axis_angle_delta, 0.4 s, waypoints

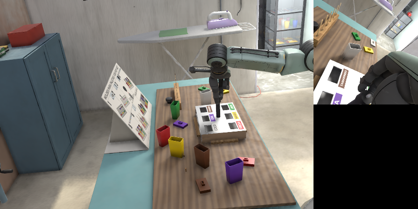R 573 -274 151, -1 0 -100, -46 -89 0, 24, tips 20 34 148, 32 77 150, 8 77 150, -13 52 67. Base. Camera 986 843 724, -12 -89 -44, -97 19 -12

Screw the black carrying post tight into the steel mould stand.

position: -0.1 0.1 0.0; rotation: 0.01 -0.01 1.00 37.8; gripper: 2.9; thumb: -0.1 -0.3 0.0; index: -0.1 0.4 0.0; middle: 0.0 0.3 0.0; ring: 0.0 -0.2 0.6
base: 0.0 0.0 0.0
